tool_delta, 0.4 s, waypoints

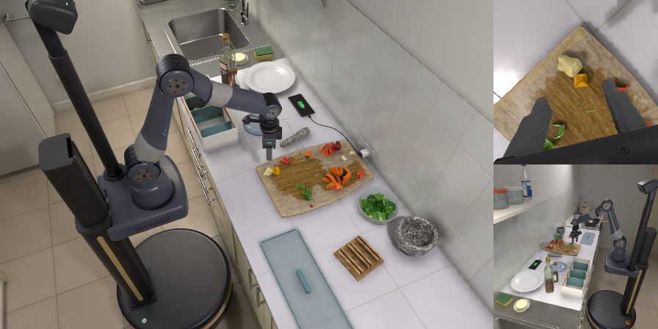R 43 1080 960, 1 100 0, 5 0 100, 55. Base. Camera 1226, -3 77 64, 100 4 0

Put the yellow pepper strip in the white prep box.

R490500517500500507496
